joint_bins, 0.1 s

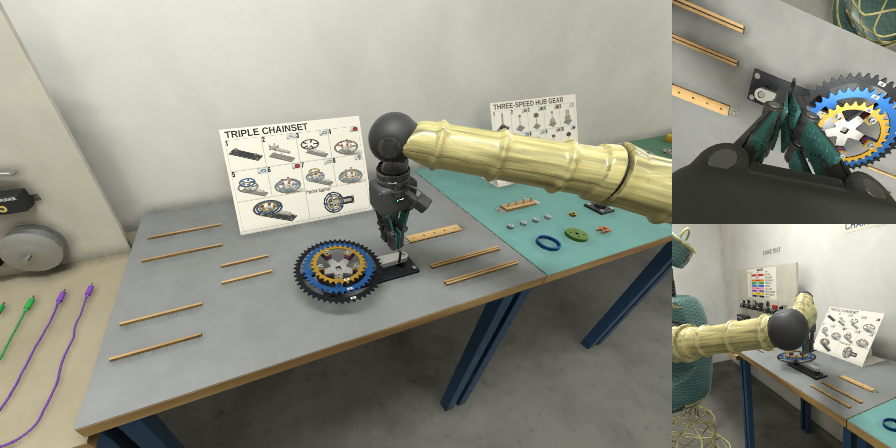R joints 103 39 90 114 -82 -98 48, 655 -91 974, 5 -10 -99, -45 89 -12, 5. Torso joints 521. Base. Camera 138 4 1384, 81 5 -59, 6 -100 0

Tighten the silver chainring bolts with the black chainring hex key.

127 122 129 127 127 129 117 0 129 128 128 128
